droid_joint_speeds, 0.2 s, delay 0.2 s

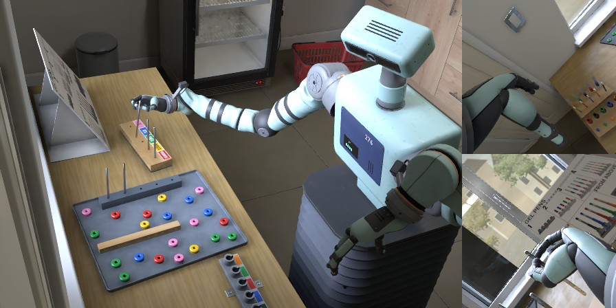R joints 21 32 43 66 130 -62 23, 542 -547 170, 65 73 20, 75 -66 2, 0, tips 15 31 90, 17 44 91, 5 38 53. L joints 5 104 45 111 134 -108 66, 404 388 426, 0 0 -100, -100 0 0, 81, tips 13 10 103, 18 -89 104, 3 -90 105. Torso joints 207. Base. Camera 889 870 1137, -34 -71 -62, -92 39 6

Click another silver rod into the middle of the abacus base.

[0.00, 0.01, 0.00, -0.01, 0.01, -0.01, 0.00, 0.99, 0.000, 0.000, 0.000, 0.000, 0.000, 0.000, 0.000, 0.000, 0.000, 0.00, 0.00, 0.00, 0.00, 0.00, 0.00, 0.00, 0.00, 0.000, 0.000, 0.000, 0.000, 0.000, 0.000, 0.000, 0.000, 0.000, 0.000, 0.000, 0.000, 0.00]
